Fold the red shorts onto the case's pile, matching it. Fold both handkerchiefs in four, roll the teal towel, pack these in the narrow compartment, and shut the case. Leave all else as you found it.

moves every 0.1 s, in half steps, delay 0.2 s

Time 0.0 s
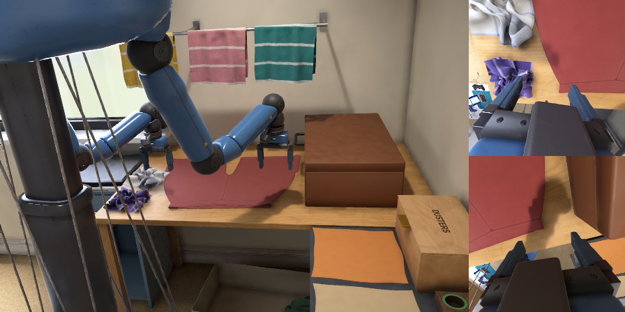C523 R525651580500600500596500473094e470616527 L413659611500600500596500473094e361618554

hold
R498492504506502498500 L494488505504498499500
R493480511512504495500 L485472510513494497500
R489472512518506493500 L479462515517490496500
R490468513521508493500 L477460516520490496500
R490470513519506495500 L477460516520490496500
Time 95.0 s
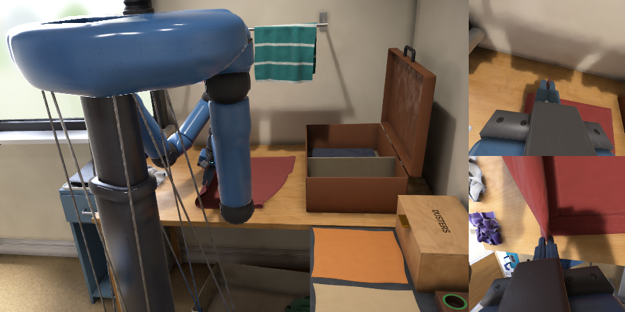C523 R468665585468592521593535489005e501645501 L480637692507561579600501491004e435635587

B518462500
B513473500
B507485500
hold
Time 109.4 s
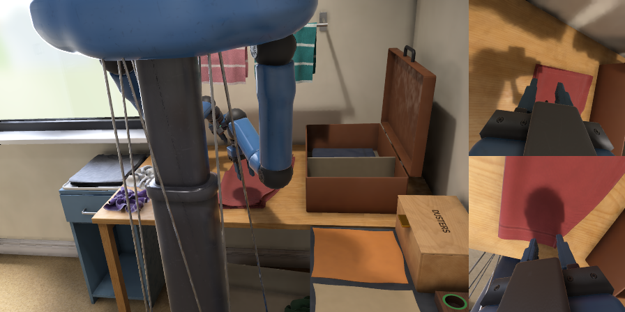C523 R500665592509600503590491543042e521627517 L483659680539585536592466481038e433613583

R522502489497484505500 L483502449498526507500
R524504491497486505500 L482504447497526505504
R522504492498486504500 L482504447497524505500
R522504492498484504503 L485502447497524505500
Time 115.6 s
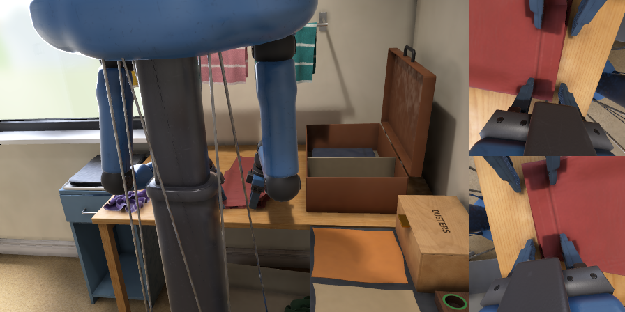C523 R502687580472596508510494599053e523625496 L474687582530595503490506401051e403625521

hold
L503502500
hold
R500502500
L500502500
R498502501
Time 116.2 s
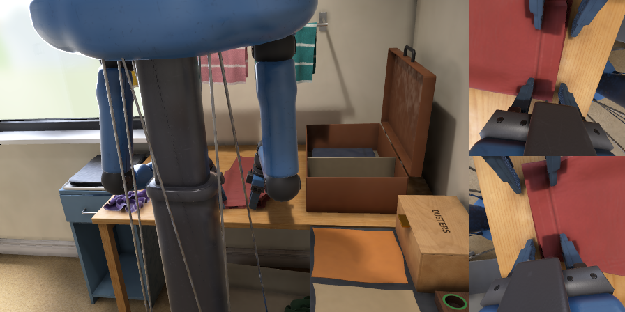C523 R502687580472596508510494599053e523625496 L475687583530595503490506401051e403625522

L500502500
hold
L500504500
R500502500
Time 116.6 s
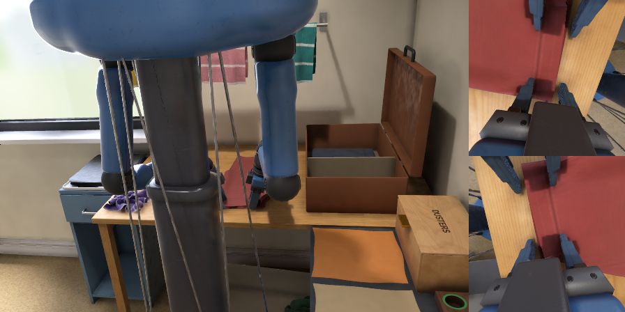C523 R502687580472596509510494599052e523625496 L475687583530595503491507401051e403625522

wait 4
R498502501
R497504500 L502504499
hold
R500502500
hold
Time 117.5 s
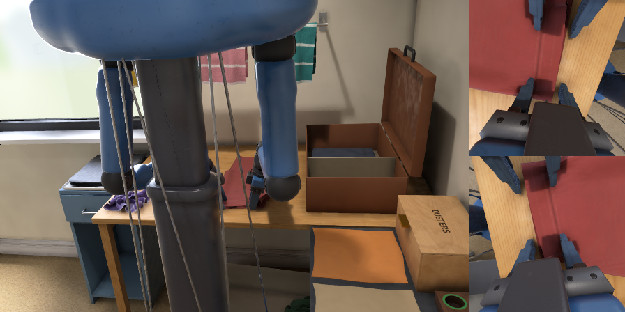C523 R502687580472596509510494599053e523625496 L475687582530595504491507401051e403625522

hold
R500504500 L500502500
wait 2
R500504500498500501493 L501504502498500501494
hold
L502502499
R499504498
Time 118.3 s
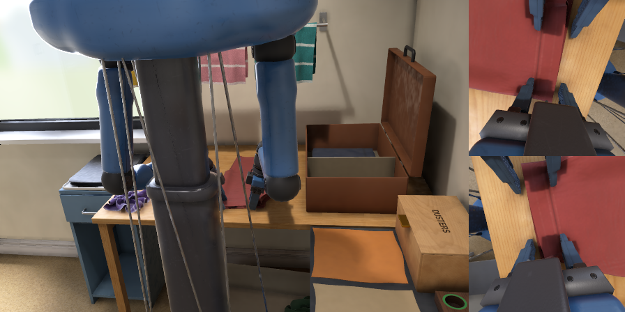C523 R502687581472595509510493599047e523625496 L475687583529595504491507401051e403625522

hold
hold
R499504498497500500492 L500504497499500498493
hold
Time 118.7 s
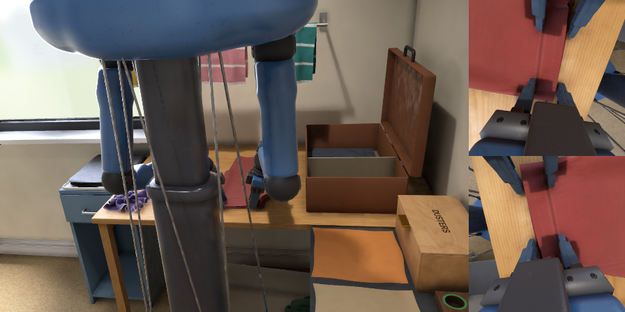C523 R502687581472595509510493599046e523625496 L475687583529596504491507401045e403625522

L499504498
R500506497 L499506498
R500504497498500501493 L500506497498500501492
hold
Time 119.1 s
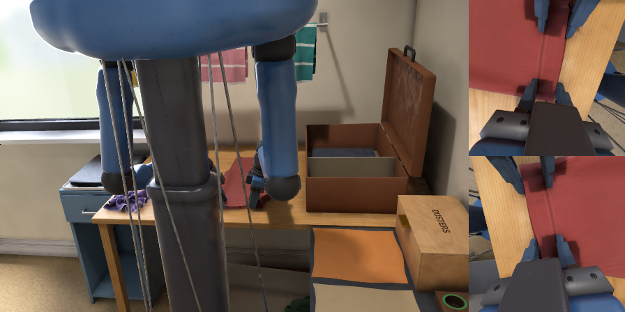C523 R502687581472596509510494599038e523625496 L475687583530595504491507401039e403625522

hold
L497504497
R500506497499500498492 L497504497497500500493
R500504497 L500506497
R499504496498500501493 L500506497498500501492
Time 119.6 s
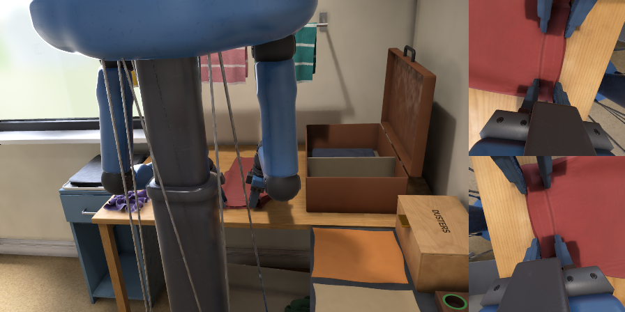C523 R502687581472595509510493599025e523625496 L475687583530595504491507401025e403625522

hold
R500506497497500500491 L499506498497500500491
R500506497497500500491 L499506498497500500491
R502508496497500500494 L497506497
